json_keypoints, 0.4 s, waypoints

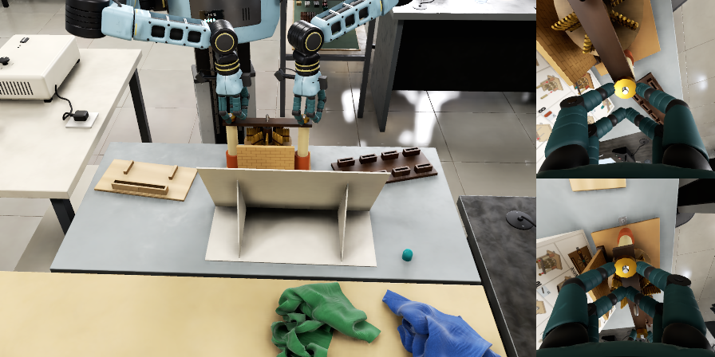R 358 -17 1018, 5 10 -99, -90 43 0, 22, tips 18 -19 131, 19 19 131, -19 5 126, -19 -5 126. L 410 171 1018, 6 8 -99, -78 62 0, 22, tips 19 19 131, 19 -20 131, -19 -5 127, -19 6 127. Base. Camera 1461 -152 1754, -74 15 -65, 20 98 -1
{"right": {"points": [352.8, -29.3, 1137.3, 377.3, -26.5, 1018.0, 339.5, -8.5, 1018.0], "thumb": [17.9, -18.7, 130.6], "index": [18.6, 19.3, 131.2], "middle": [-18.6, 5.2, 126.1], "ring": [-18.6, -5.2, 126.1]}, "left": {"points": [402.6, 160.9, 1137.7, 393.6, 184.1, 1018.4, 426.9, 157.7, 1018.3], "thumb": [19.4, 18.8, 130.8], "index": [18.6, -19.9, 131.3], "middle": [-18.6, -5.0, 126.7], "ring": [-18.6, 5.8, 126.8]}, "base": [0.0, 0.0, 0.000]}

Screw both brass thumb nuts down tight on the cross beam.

{"right": {"points": [352.9, -29.1, 1137.9, 371.4, -27.4, 1018.6, 349.8, -11.7, 1018.5], "thumb": [18.1, 4.3, 120.5], "index": [18.6, -15.6, 112.2], "middle": [-18.6, -12.8, 115.1], "ring": [-18.6, 12.7, 115.1]}, "left": {"points": [404.2, 159.6, 1138.1, 404.5, 178.3, 1018.8, 422.5, 157.7, 1018.7], "thumb": [17.6, -1.3, 122.8], "index": [22.6, 10.1, 116.4], "middle": [-18.6, 9.0, 118.7], "ring": [-18.6, -8.3, 118.8]}, "base": [0.0, 0.1, 0.000]}
